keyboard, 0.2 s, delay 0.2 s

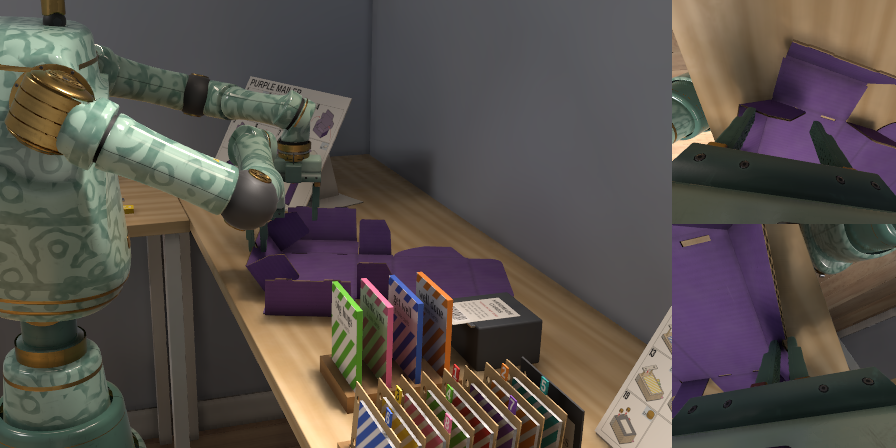R -149 589 1662, 1 98 22, -100 1 -1, 12. L -84 560 1773, -2 100 0, 100 2 3, 77. Base. Camera 647, 0 31 95, 100 -1 0

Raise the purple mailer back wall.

R> x12 L> d41 r7 w1 e1 l1 z10
